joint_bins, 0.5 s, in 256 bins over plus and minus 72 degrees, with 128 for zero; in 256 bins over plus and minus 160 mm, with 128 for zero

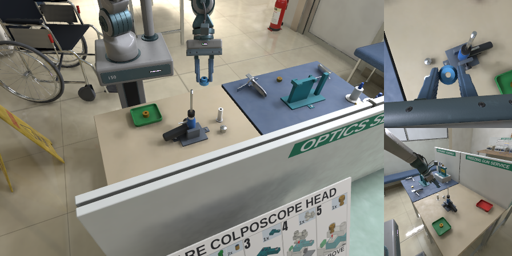R joints -26 17 13 112 -46 39 -97, 521 248 204, 50 -10 -86, -19 -98 0, 30. Torso joints 486. Base. Camera 1160 16 676, -66 20 -72, 28 96 1

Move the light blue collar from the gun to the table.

105 147 118 136 99 117 176 46 128 128 128 128
